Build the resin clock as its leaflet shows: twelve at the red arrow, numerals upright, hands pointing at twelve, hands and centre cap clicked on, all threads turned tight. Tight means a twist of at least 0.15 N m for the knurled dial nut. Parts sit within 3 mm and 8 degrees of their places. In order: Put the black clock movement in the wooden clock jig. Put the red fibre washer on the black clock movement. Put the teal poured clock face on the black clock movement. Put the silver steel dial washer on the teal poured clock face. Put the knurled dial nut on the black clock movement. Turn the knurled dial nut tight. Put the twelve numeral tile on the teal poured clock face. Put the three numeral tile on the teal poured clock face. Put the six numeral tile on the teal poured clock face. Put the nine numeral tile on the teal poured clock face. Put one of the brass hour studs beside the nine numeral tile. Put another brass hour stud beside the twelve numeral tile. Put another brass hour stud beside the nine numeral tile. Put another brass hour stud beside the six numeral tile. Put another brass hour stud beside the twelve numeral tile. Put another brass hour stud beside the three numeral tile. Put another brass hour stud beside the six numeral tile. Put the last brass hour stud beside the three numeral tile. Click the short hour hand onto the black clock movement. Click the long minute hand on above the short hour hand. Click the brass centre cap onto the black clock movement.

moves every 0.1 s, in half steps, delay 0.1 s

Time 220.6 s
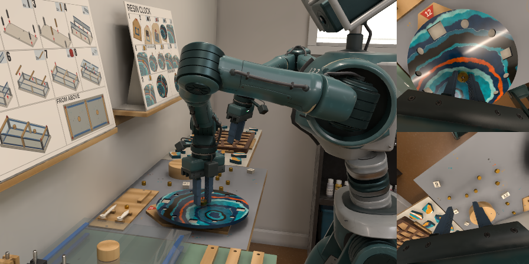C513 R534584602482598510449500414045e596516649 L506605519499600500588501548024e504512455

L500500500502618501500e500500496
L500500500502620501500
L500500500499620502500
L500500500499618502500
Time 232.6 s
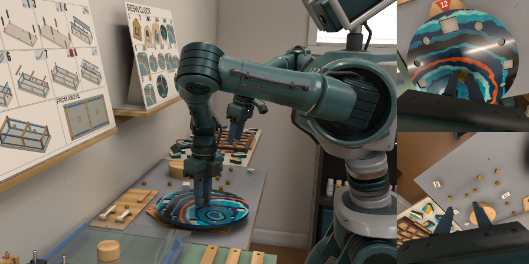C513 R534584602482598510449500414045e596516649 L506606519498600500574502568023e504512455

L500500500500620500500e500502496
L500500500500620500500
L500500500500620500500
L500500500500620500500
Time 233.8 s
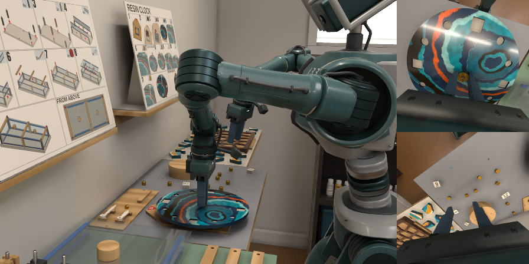C513 R534584602482598510449500414045e596516649 L506606519498600500468499405023e504515453

L500500500500620500500
L500500500500618500500
L500500500500598500500e500500500
L500500500500574500500
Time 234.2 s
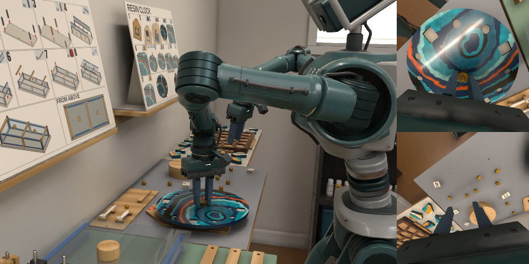C513 R534584602482598510449500414045e596516649 L506606519499600500405499468023e504516453

L500500500500542500500
hold
hold
hold
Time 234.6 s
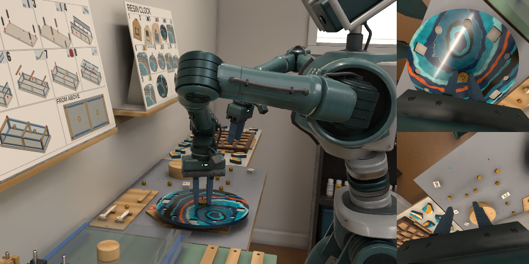C513 R534584602482598510449500414045e596516649 L506606519499600500401499487023e503516453

L500500500500474500510
L500500500500442500509
L500500500500412500500e501494503
L500500500500392500500
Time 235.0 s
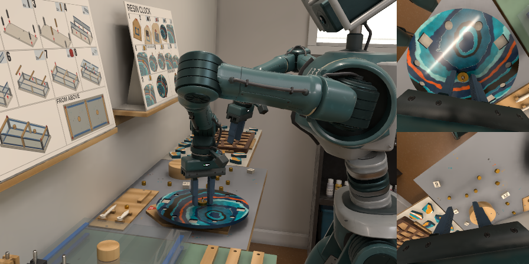C513 R534584602482598510449500414045e596516649 L506606519499600500413499451032e504515453

L500500500500384500500
L500500500500382500500
L500500500500380500500e500496500
L500500500501380498500
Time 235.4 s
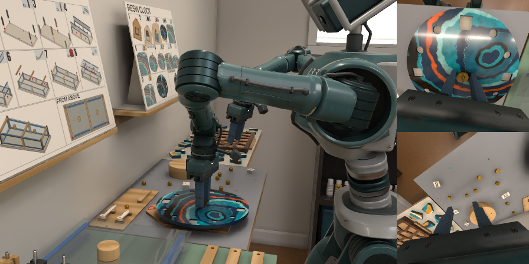C513 R534584602482598510449500414045e596516649 L506606519498600500470499405032e504515453

L500500500501380498500e501494503
L500500500500380500500
L500498500498380499500
L502500501501380498500e501496503
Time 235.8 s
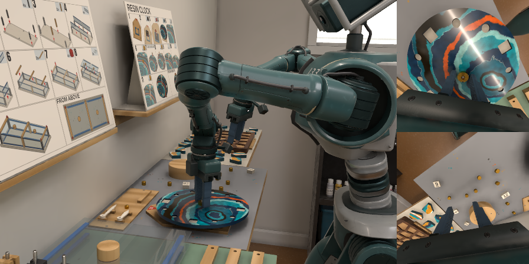C513 R534584602482598510449500414045e596516649 L506606519498600500563501423032e504514454

L500500500500380500500
L500500500500380500500
L500500500500380500500
L500500500500380500500e501492503
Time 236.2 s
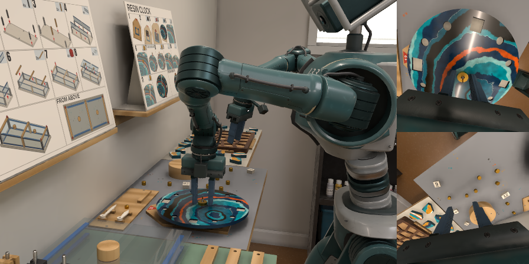C513 R534584602482598510449500414045e596516649 L506606519498600500600502499032e504514454

L500500500500380500500
L500500500500382500500
L500500500501380498500e501494503
L500500500501380498500
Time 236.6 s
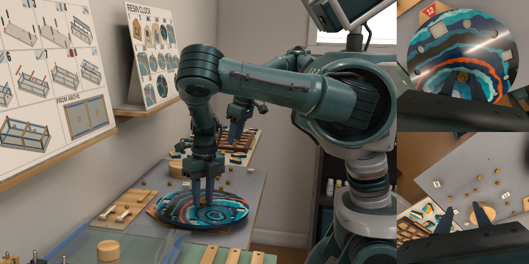C513 R534584602482598510449500414045e596516649 L506606519498600500573501569032e504513455

L500500500498380499500
L500500500498380499500
L500500500500380500500e502492505
L500500500500380500500
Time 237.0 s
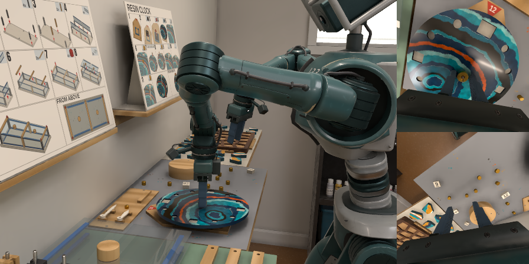C513 R534584602482598510449500414045e596516649 L506606519498600500493500600032e504512455

L500500500500380500500
L500500500500384500500e501492507
L500500500500402500500
L500500500501432498487
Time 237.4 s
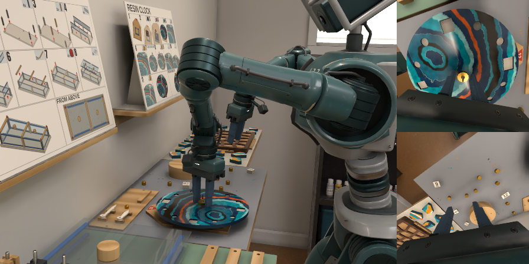C513 R534583602482598510449500414045e596516649 L506606519498600500421498561032e504510456

L500500500501486498500
L500500500500540500500
L500500500499582502500
L500500500500608500500e500502500
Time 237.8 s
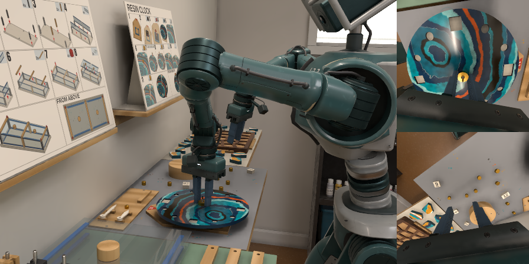C513 R534584602482598510449500414045e596516649 L506606519498600500421499562023e504510456

L500500500500618500500
L500500500500620500500
L500500500502620501500
L500500500502620501500e499504497
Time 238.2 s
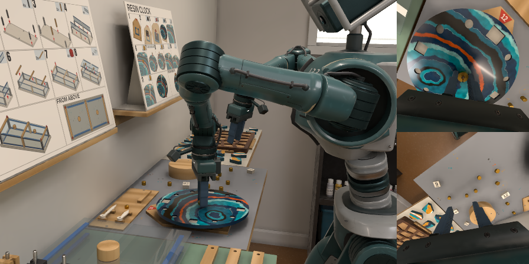C513 R534584602482598510449500414045e596516649 L506606519499600500506500600023e504512455

L500500500502620501500
L500500500502622501500
L500500500502620501500
L500500500502620501500e500504500
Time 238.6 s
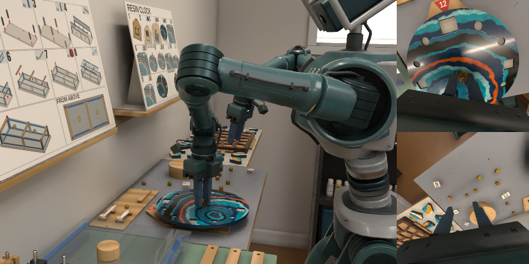C513 R534584602482598510449500414045e596516649 L506606519499600500574501567023e504513455

L500500500502620501500
L500500500499620502500
L500500500499618502500
L500500500500620500500e500500500
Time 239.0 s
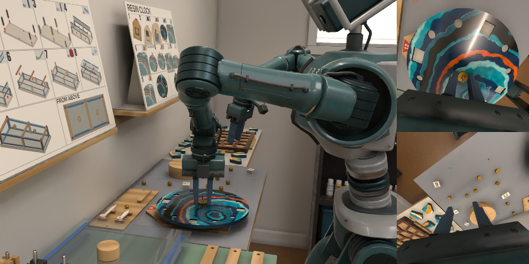C513 R534584602482598510449500414045e596516649 L506606519498600500599502486023e504514454

L502500501502622501500
L502500501502622501500
L502500501500620500500
L502500501500618500500e500500500
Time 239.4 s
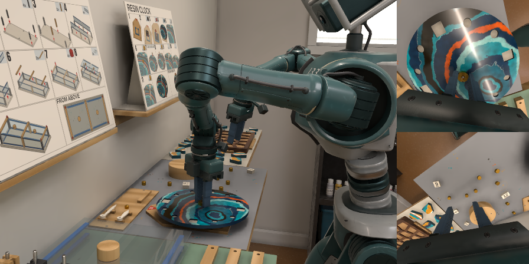C513 R534584602482598510449500414045e596516649 L506606519498600500542501409023e504515454

L502500501500620500500
L502500501500620500500
L502500501500620500500e500502500
L502500501500620500500
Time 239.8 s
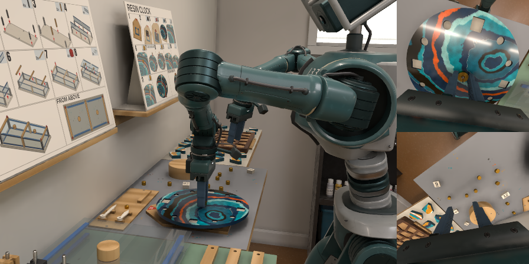C513 R534584602482598510449500414045e596516649 L506606519498600500467499405023e504515454

L502500501500620500500
L500500500500616500500e499504497
L500500500500598500500
L500500500500574500500
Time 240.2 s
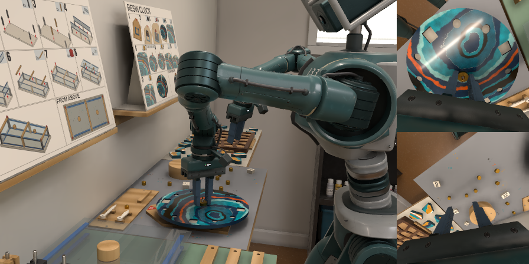C513 R534583602482598510449500414045e596516649 L506606519498600500407498462023e503516453

L500500500500542500500
hold
hold
hold
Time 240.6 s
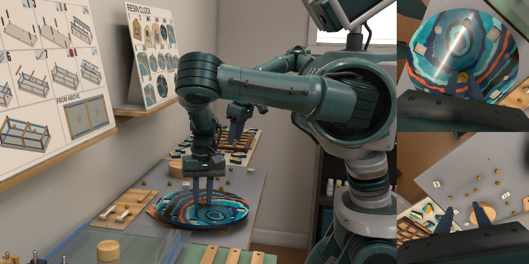C513 R534584602482598510449500414045e596516649 L506606519499600500401499487023e503516453

L500500500500472500510e501492503
L500500500500442500500
L500500500500414500500
L500500500500392500500
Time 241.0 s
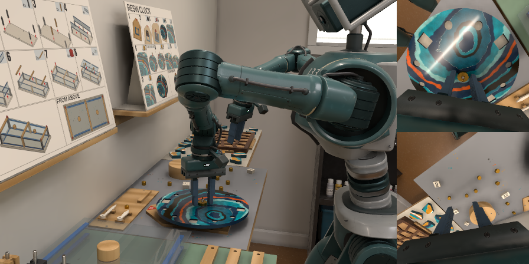C513 R534584602482598510449500414045e596516649 L506606519498600500408498460033e504515454

L501500498500382500500e501496503
L500500500500380500500
L500500500500380500500
L500500500501380498500e500498500
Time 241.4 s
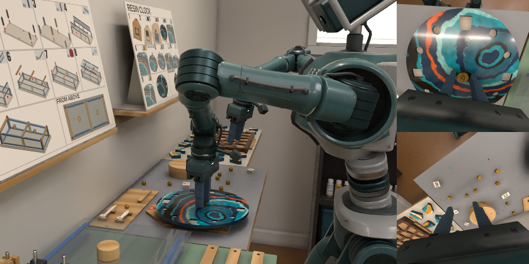C513 R534584602482598510449500414045e596516649 L506606519498600500470499405033e504515454

L500500500501380498500
L500500500500380500500
L500500500500380500500e501496503
L500500500500380500500
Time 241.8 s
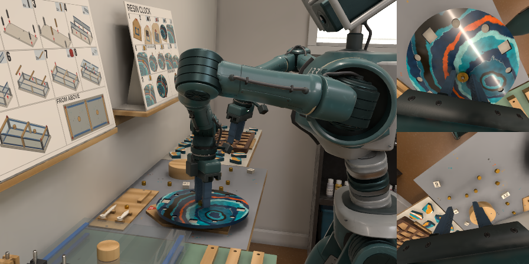C513 R534584602482598510449500414045e596516649 L506606519498600500554501416033e504515454

L500500500500382500500
L500500500500380500500e501496503
L500500500501380498500
L500500500501380498500
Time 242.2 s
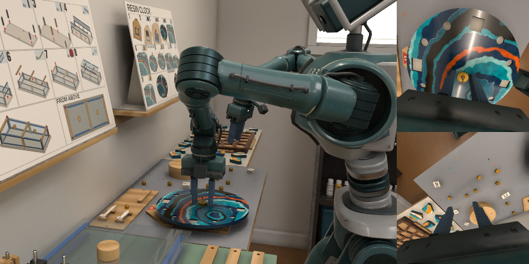C513 R534584602482598510449500414045e596516649 L506606519498600500599502488033e504514454

L500500500500378500500e501492507
L500500500498380499500
L500498500498380499500
L500500500500380500500
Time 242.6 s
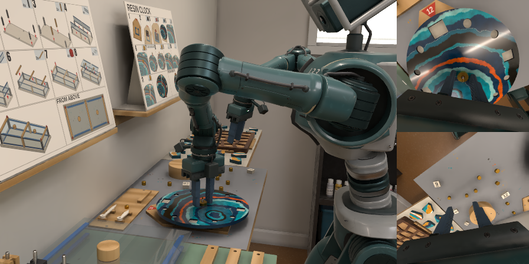C513 R534584602482598510449500414045e596516649 L506606519499600500573501569033e504513455

L500500500500380500500e501492503
L500500500500380500500
L500500500500380500500
L500500500500380500500e502490505
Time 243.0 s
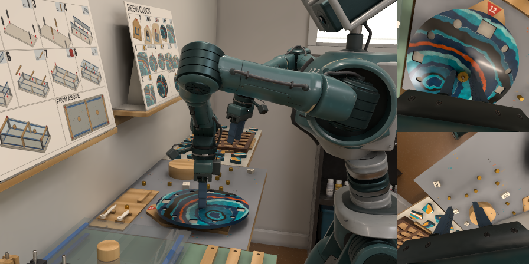C513 R534584602482598510449500414045e596516649 L506606519498600500493500600033e504512455

L500500500501380498500
L500500500499384497500
L500500500498402499500
L500500500500430500479
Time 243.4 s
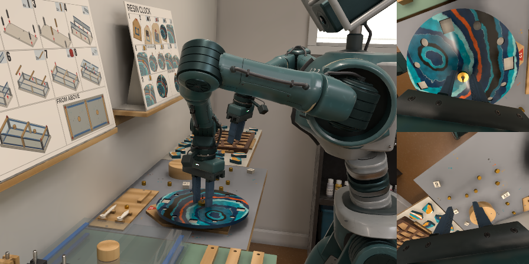C513 R534584602482598510449500414045e596516649 L506606519499600500421499561033e504511456

L500500500500484500500
L500500500500534500500e500498500
L500500500500574500500
L500500500500598500500
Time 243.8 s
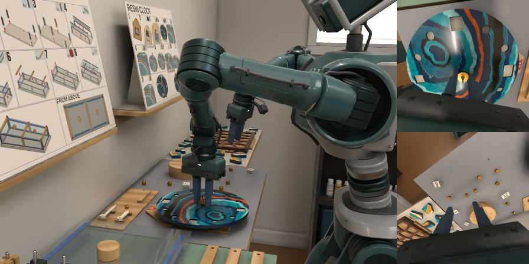C513 R534583602482598510449500414045e596516649 L506606519499600500420499560023e504510456

L500500500500608500500
L500500500500608500500e500502500
L500500500502608501500
L500500500502608501500
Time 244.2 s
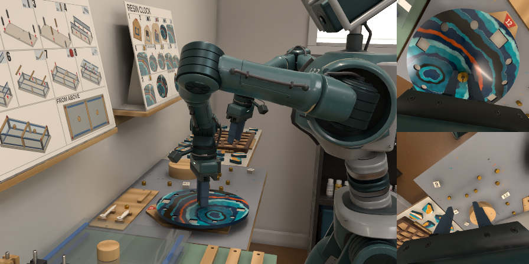C513 R534584602482598510449500414045e596516649 L506606519499600500495500600023e504512456

L500500500502608501500
L500500500500608500500e499504502
L500500500500610500500
L500500500502610501500
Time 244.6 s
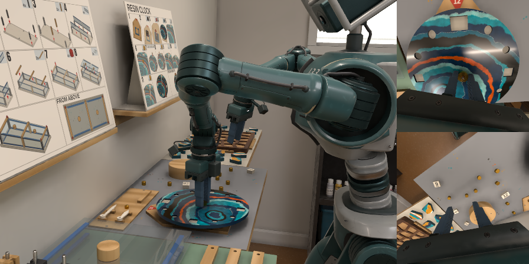C513 R534583602482598510449500414045e596516649 L506606519499600500568501574022e504513455

L500500500502608501500e500504500
L500500500502608501500
L500500500502608501500
L500500500502610501500e500502500
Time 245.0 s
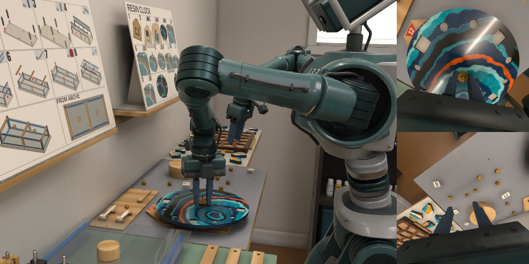C513 R534584602482598510449500414045e596516649 L506606519499600500599501514022e504513454

L500500500500610500500
L500500500500604500500
L500500500500588500500
L500500500502572501500
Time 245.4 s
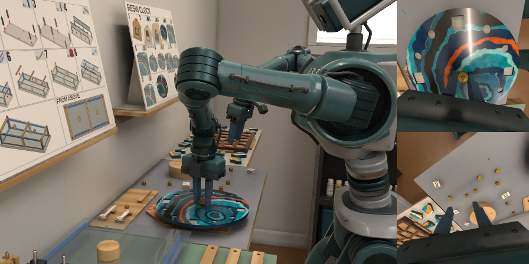C513 R534584602482598510449500414045e596516649 L506606519499600500580501441022e504514454

L500500500502564501500
L500500500500562500500e501494503
L500500500499564502500
L500500500501566503500
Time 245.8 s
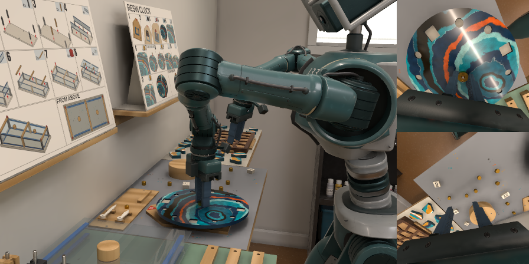C513 R534584602482598510449500414045e596516649 L506606519499600500539500408022e504514454

L500500500500566500500
L502500501500564500500
L502500501500564500500
L502500501500562500500
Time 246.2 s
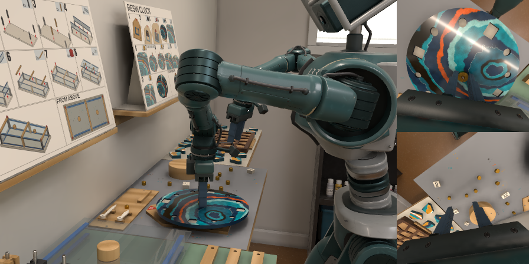C513 R534584602482598510449500414045e596516649 L506606519498600500498500400022e504515454

L502500501500548500500
L500500500500496500500
hold
hold
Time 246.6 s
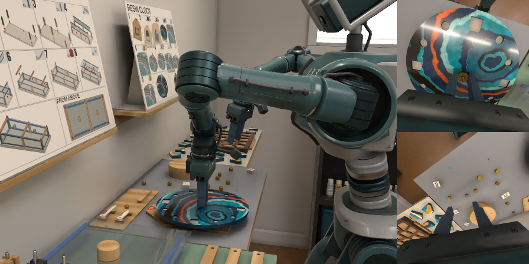C513 R534584602482598510449500414045e596516649 L506606519498600500482499402022e503515453

hold
hold
L500500500500512500500
L500500500500526500500
L500500500500522500500
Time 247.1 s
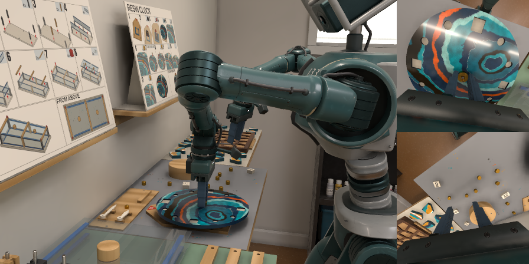C513 R534584602482598510449500414045e596516649 L506606519498600500480499402022e504516453

hold
hold
L500500500500504500513
hold
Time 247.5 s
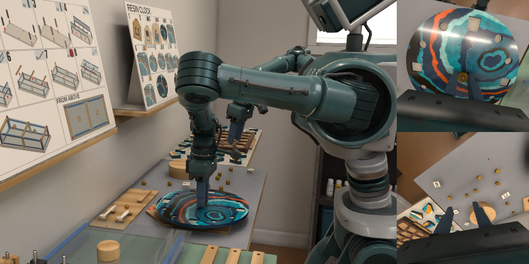C513 R534584602482598510449500414045e596516649 L506606519498600500471499404022e503516453

hold
L500500500500500500500
R498500499500500500497 L500498500
R488506492498496499500 L500486500500494500500
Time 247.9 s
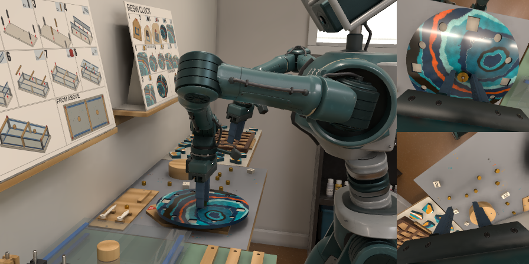C513 R534584602482598510449500414045e596516649 L506606519498600500470499405035e503516453

R475512483499492497500 L499470497500484500500
R453524468498484495500 L496456485499468497500
R433534451497478492500 L495450471500450496500e514466462
R415544438496472489500 L493460461500434496500
